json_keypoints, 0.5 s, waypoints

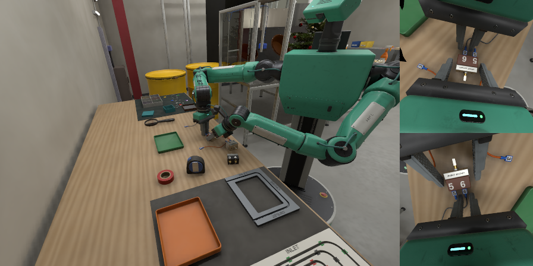R 420 -436 26, 2 3 -100, 98 -21 1, 15. L 424 -384 23, -14 -69 -71, -98 20 0, 62. Camera 1108 10 479, -72 -50 -48, -55 83 -4
{"right": {"points": [417.8, -439.9, 146.2, 402.9, -432.0, 26.1, 437.1, -439.4, 26.5]}, "left": {"points": [440.8, -301.4, 108.7, 383.2, -375.6, 23.3, 464.0, -392.2, 23.2]}}

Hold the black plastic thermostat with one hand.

{"right": {"points": [417.7, -439.4, 146.2, 402.8, -431.7, 26.1, 436.9, -439.1, 26.4]}, "left": {"points": [440.4, -301.7, 108.8, 382.9, -375.8, 23.3, 463.7, -392.4, 23.2]}}
